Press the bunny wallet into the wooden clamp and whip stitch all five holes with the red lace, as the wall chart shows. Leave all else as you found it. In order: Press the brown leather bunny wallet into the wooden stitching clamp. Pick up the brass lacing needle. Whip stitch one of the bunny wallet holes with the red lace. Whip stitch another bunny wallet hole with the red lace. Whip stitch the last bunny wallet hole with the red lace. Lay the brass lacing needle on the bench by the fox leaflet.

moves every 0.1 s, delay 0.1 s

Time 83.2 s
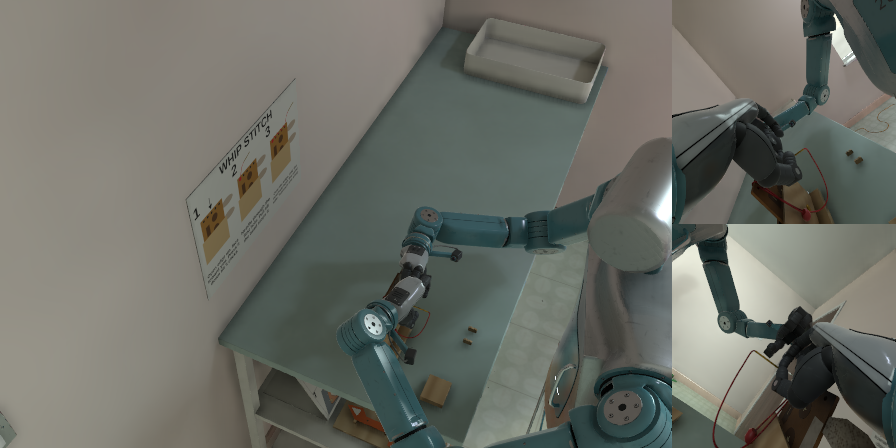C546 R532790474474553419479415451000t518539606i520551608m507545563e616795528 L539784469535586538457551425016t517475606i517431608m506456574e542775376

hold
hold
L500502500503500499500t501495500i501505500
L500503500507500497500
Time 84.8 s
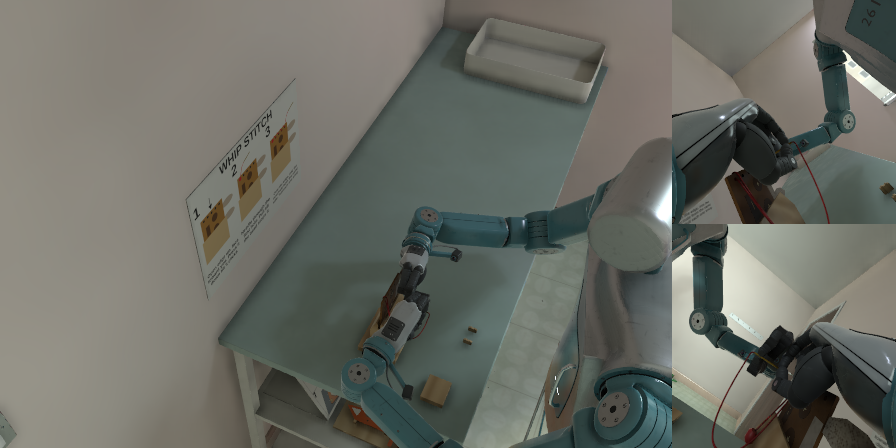C546 R532790474474553419479415451000t518539606i520551608m507545563e616795528 L542791473552550570473587458000t518463607i519449608m507456574e557791381

Lt500496500
Lt500500499i500502499
Lt500498498i501504497m500500499
Lt500498498i501505497m500500497
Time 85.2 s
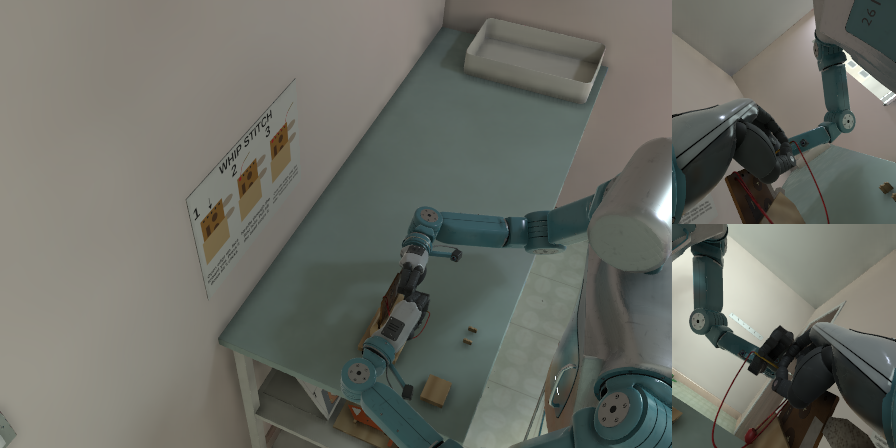C546 R532790474474553419479415451000t518539606i520551608m507545563e616795528 L542791473552550570473587458000t518461607i519448608m507456574e556791381

hold
Lm500500497
Lm500500497
Lm500500497
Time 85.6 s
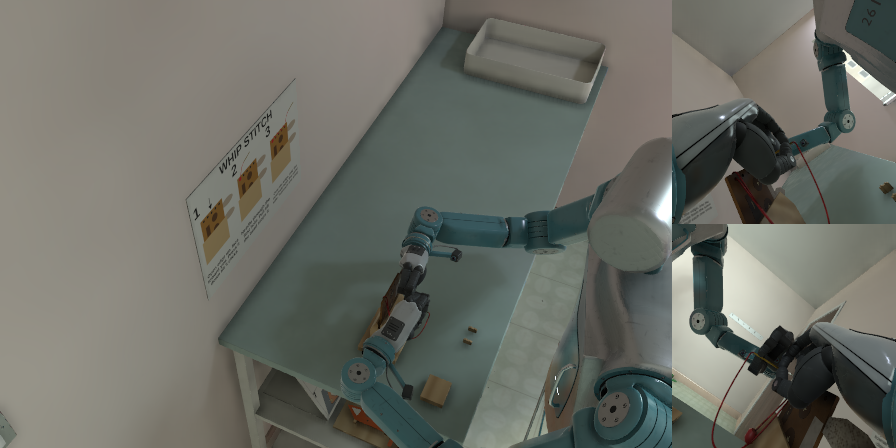C546 R532790474474553419479415451000t518539606i520551608m507545563e616795528 L542791473552550570473587458000t518461606i519449608m507456571e556791381

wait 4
Lm500500499
hold
Rt500506496
Rt500503498i500498499
Rt500501500i500499500
Rt500499500i500501500
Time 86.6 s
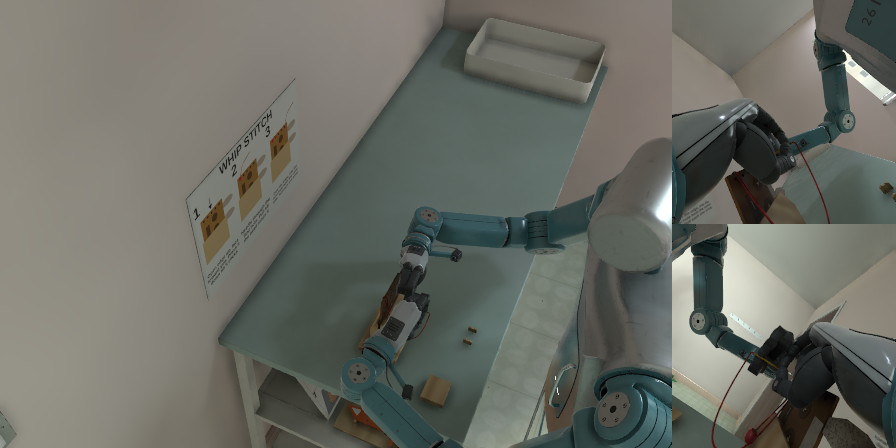C546 R532790474474553419479415451000t518539606i520551608m507545563e616795528 L542791473552550570473587458000t518461606i519449608m507456568e556791381

Rt500498500i500502500
Rt500497500i500503500
Rt500496500i500504500m500500501
Rt500494500i499509500m500499505
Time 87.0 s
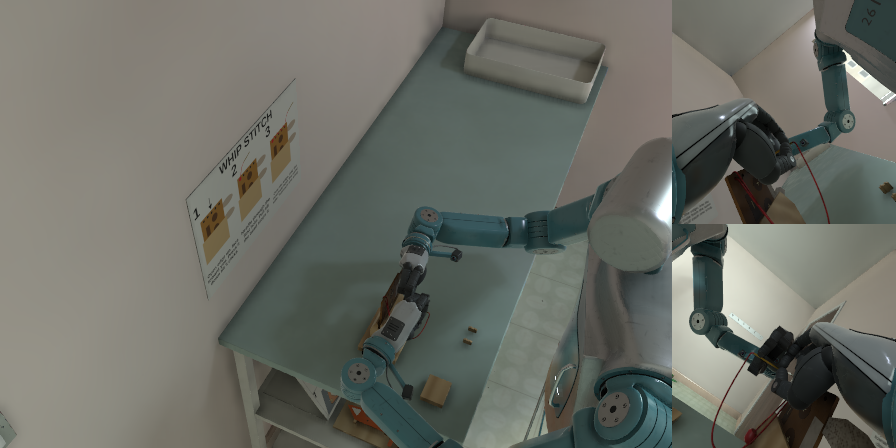C546 R532790474474553419479415451000t517536606i520553608m507545563e616795528 L542791473552550570473587458000t518461606i519449608m507456568e556791381

Rt500496500m500498507
Rt500499500m500499507
Rm500500506
R501498503i499500500
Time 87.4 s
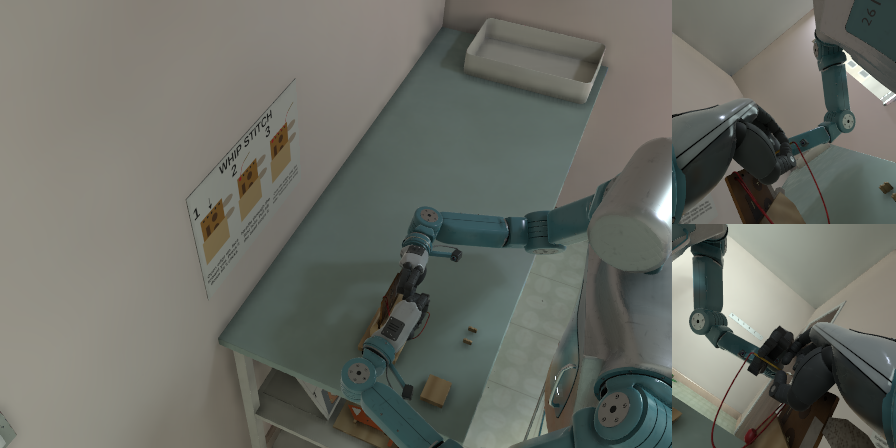C546 R532790474474553419479415451004t517533606i519561608m507543571e616795528 L542791473552550570473587458000t518461606i519449608m507456568e556791381

R502494508
R502491511502500499500 L499500501
R500488510507501497500m500500501 L499500501500499500500
R498487507513502496500 L498500502500498500500
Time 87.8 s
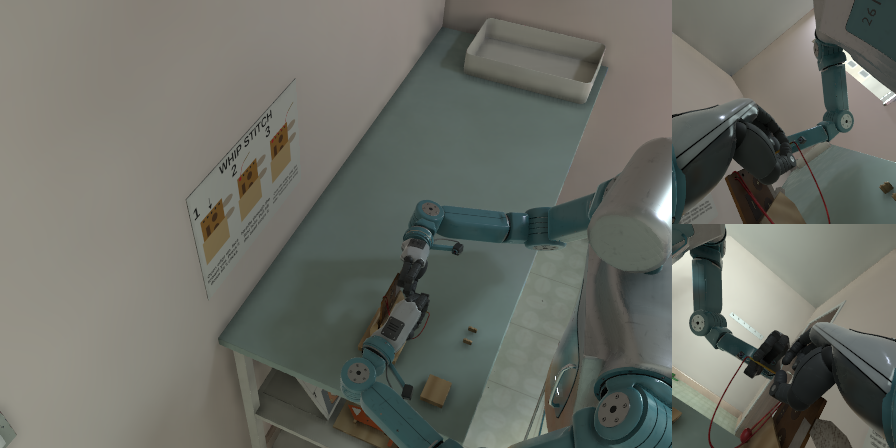C546 R533788477474555421478417449004t517533606i518561608m507543573e617794530 L542791473551550570473587458000t518461606i519449608m507456568e556791381

R496488504516502495500 L498500502500497500500
R494488502517502494500 L498499503500497500500
R493488501517502493500 L498500503500497500500e500500496
R492491501518502493500 L497500503500496500500
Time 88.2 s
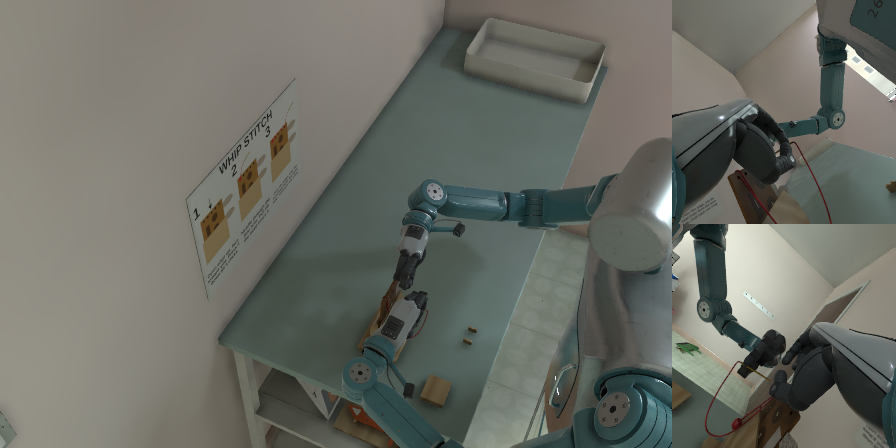C546 R531783479478574436470432433004t517533606i518561608m507543574e613786539 L541790474549550572475587457000t518461606i519449608m507456568e557791381

R489495502518502494500 L497500502
R487499504518502494500 L497499503500497500500
R485502505517502494500 L497499504500497500500
R485503504517502494500 L497499503500497500500
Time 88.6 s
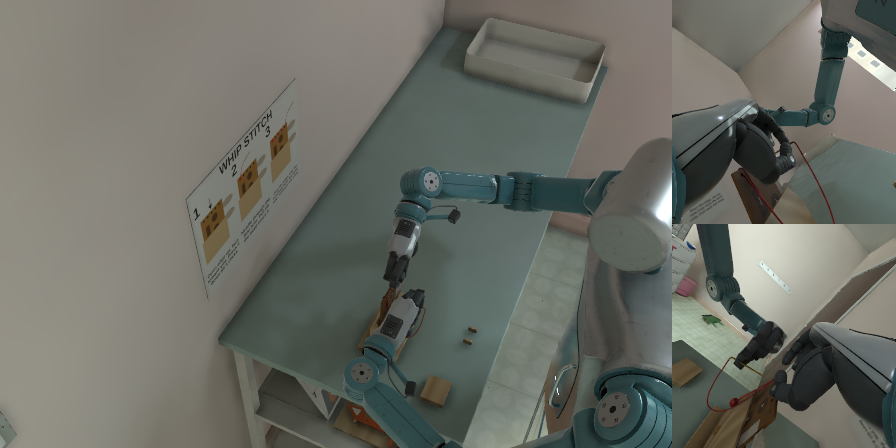C546 R527782481484589458462455419004t517533606i518561608m507543574e605776543 L539790476545550574477587456000t518461606i519449608m507456568e557791380

R485502504518503494500 L497500503500497500500
R486502504517503494500 L497500503500497500500
R488502503514502495500 L497500503
R491502502510501497500 L498500502500499500500
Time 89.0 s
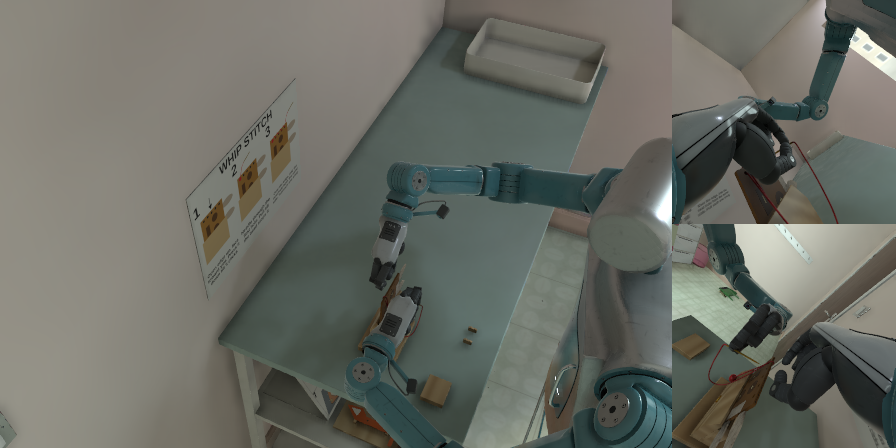C546 R521784484492598481456479413004t517533606i518561608m507543574e595768542 L538790477542550575479587455000t518461606i519449608m507456568e557792380

hold
hold
hold
R500500500500500500500
hold
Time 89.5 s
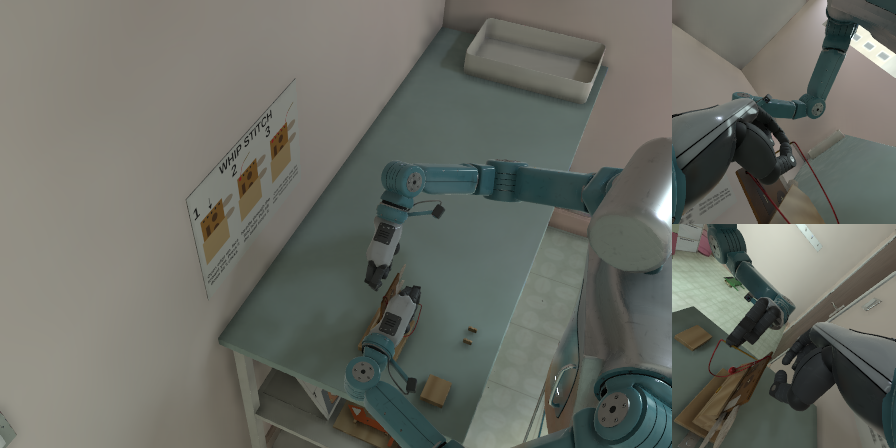C546 R519784484494599487455486412004t517533606i518561608m507543574e591765541 L538790477542550576479587455000t518461606i519449608m507456568e557792381

hold
R500501501497500502500
R500502502493500504500
R500503503488500506500
R500503503484500507500
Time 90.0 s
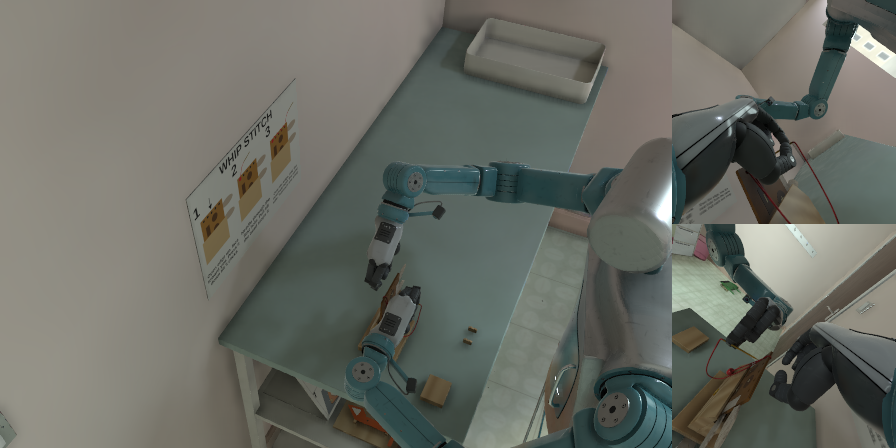C546 R519785485490598481456478413004t517533606i518561608m507543574e593767541 L538790477542550576479587455000t518461606i519449608m507456568e557792381

R500504503483500508500e520518503
R500505503483500508500
R499505504482500509500
R499506503482500509500
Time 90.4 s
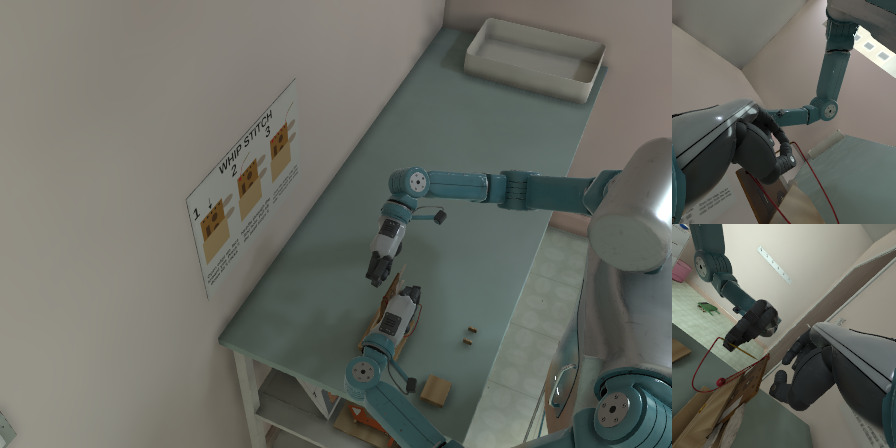C546 R519786485479588458460453421004t517533606i518561608m507543574e600774542 L538790477542550576479587455000t518461606i519449608m507456568e557792381

R500506503483500508500
R500505502484500508500
R499504502486500507500
R499504501490500505500
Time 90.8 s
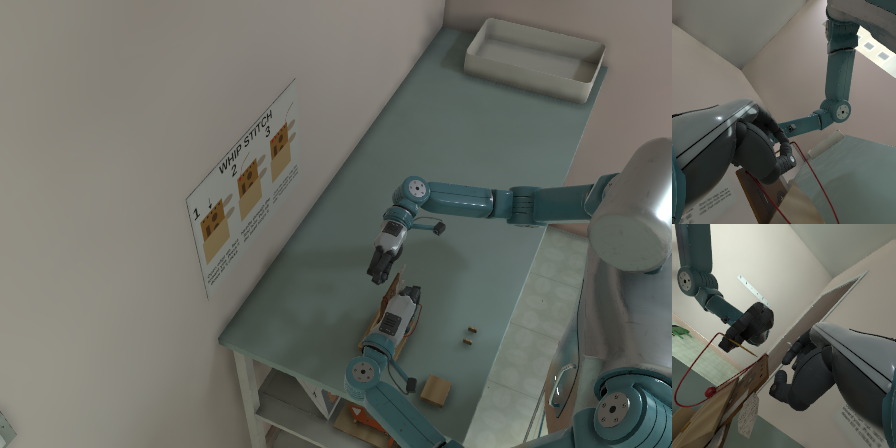C546 R518787486469572439467431435004t517533606i518561608m507543574e606783538 L538790477542550576479587455000t518461606i519449608m507456568e557792381

R500502501495500502500
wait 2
R500500500500500500500
Lt501497498
hold
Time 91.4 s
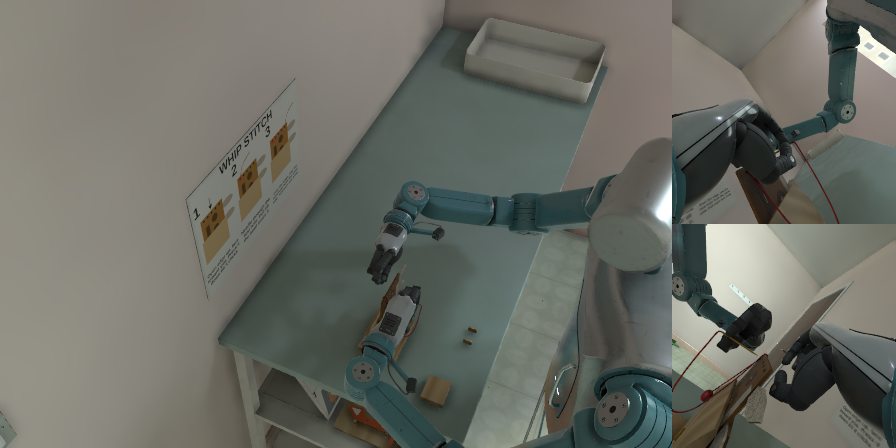C546 R518788486467567434470426440004t517533606i518561608m507543574e608786535 L538790477542550576479587455000t518461606i519449608m507456568e557792381

hold
R500500499 L499500500
R500500499500499500500 L498500501500499499500t501495498i501504498m500499498
R500501499501498500500 L496500501500499498500
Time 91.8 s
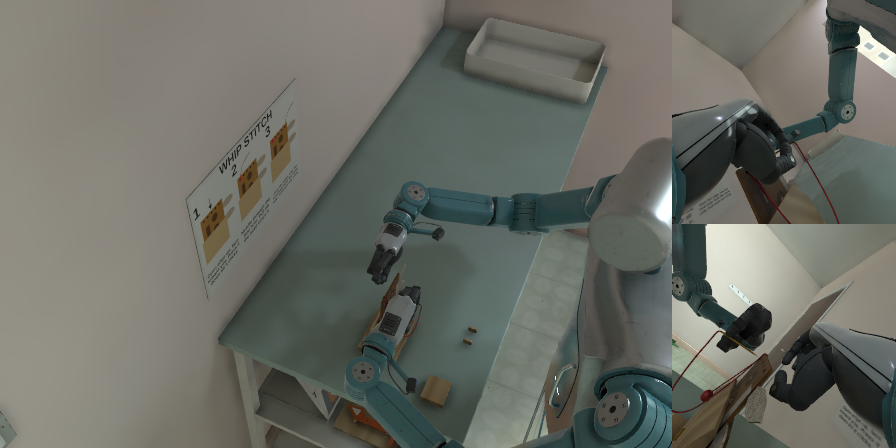C546 R518788486467567434470426440004t517533606i518561608m507543574e608786535 L538790477542550576479587455000t518461606i519449608m507456568e557791381

R500501499501497500500 L495501501t501494497i501505497m500500497
R500501498501497499500 L495500502500500499500
R500501498501496499500 L495500502m500500497
R500501498502496499500 L495499502
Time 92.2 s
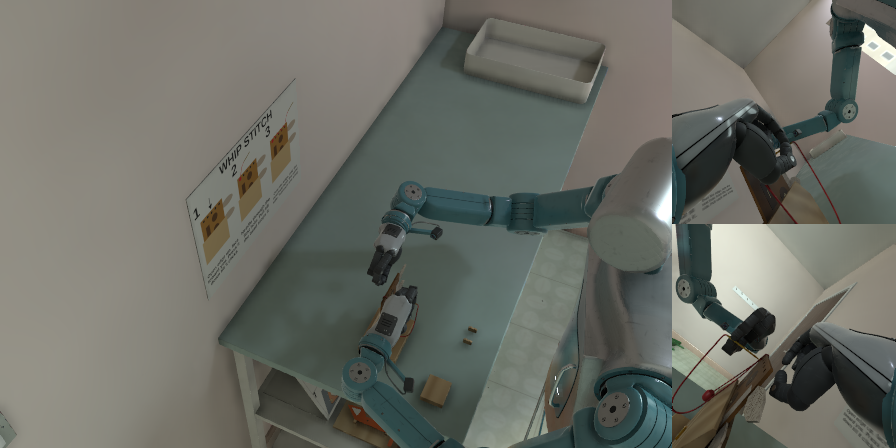C546 R518788485469568433472426438004t517533606i518561608m507543574e606785535 L536790478542549576481587454000t518461606i519449608m507456565e557791382

R500501497502495499500 L495500502
R500500501499501500500 L500500499
hold
hold
